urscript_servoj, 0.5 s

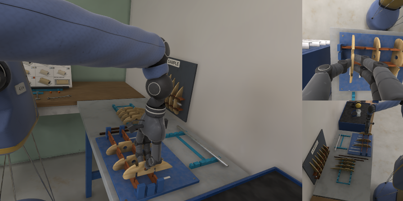R joints 141 63 -135 117 -80 22 38, 620 -464 110, -1 5 -100, -17 98 6, 0, tips 0 -12 176, 15 10 178, -15 10 178. Torso joints 575. Base. Camera 439 -945 497, 32 89 -32, 95 -30 11
servoj([2.4582, 1.0980, -2.3631, 2.0453, -1.4019, 0.3773, 0.6607])
rq_move(255)
set_thumb([0.000, -0.012, 0.176])
set_index([0.015, 0.010, 0.178])
set_middle([-0.015, 0.010, 0.178])
set_torso([0.575])
set_base([0.000, 0.000, 0.0000])

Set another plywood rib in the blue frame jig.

servoj([2.4495, 1.1023, -2.3637, 2.0508, -1.3968, 0.3659, 0.6646])
set_thumb([0.000, 0.010, 0.165])
set_index([0.015, -0.008, 0.170])
set_middle([-0.015, -0.007, 0.170])
